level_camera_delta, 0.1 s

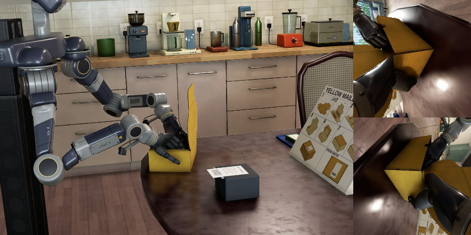R -20 578 1672, 67 73 -10, 15 -1 99, 3, tips 14 39 121, 20 57 124, 4 58 123, -12 59 122, -28 61 109. L 14 597 1891, 67 74 4, 14 -17 98, 4, tips 14 -38 123, 19 -57 124, 5 -56 123, -13 -55 120, -28 -58 109. Base. Camera 1368, -1 24 97, 100 4 0

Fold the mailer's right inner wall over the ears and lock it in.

R500508500500500502497t509525488i499487494m500495498r500495498l500500500 L501509500499502498497t506467483i501516493m500506497r500501499l500499500 B500500500
